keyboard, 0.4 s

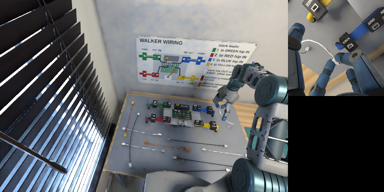R 474 669 512, 1 100 0, 12 0 99, 122, tips 0 -94 157, 9 0 157, 0 47 157, -15 0 161. Base. Camera 806, 0 75 66, 100 0 0

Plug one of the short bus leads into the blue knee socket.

> a37 f11 s4 e1
